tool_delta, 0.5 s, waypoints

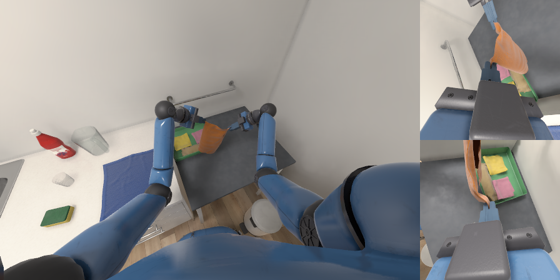R 122 600 551, -70 70 14, -18 -36 91, 2. L -39 496 511, 57 68 47, -26 69 -68, 2. Base. Head -10 52. Camera 1630, 0 79 61, 100 0 0

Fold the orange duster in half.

R500511495498488489501 L490525502499480475501 E498500
